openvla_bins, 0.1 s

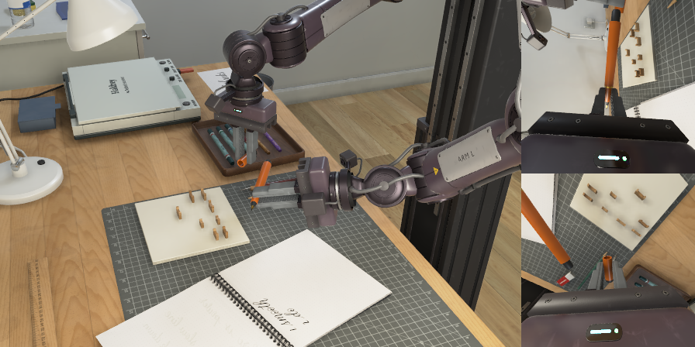R -29 -36 1128, 0 84 54, -86 -27 42, 15. L 2 40 983, -96 9 28, 22 84 49, 10. Base. Camera 1432, 0 -85 -53

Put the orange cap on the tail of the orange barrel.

140 124 125 128 109 118 0 128 128 128 128 128 128 1 128 128 128
